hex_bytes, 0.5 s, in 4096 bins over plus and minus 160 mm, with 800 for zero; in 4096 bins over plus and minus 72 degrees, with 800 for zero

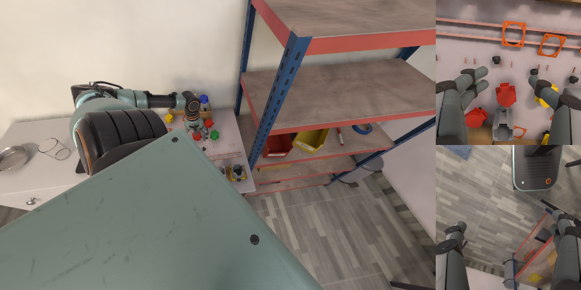R 262 696 -188, 1 100 0, -63 0 78, 126, tips 0 -75 146, 12 74 147, -12 74 147. L -111 695 486, 2 99 -10, -98 0 -19, 61, tips 0 40 145, 12 -38 146, -12 -39 147. Base. Head 51 57. Camera 795, 0 84 54, 100 0 0

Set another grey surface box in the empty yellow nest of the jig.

8018027FF8008008000008008008008008008008008008001C97CF7B67FE7867D481A800800800800800800800800800800800800800800
